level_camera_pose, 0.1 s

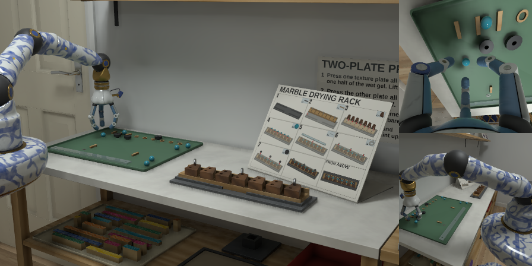R -390 544 2170, -1 100 -1, 29 0 -96, 49, tips 0 -33 146, 28 17 146, -28 16 146. Base. Camera 597, 0 26 97, 100 1 0
R403636792499600499529500404049t500500500i500500500m500500500 B500500500

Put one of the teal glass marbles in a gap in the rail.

R403636793499600500529500404047t500502500i498499500m502499500
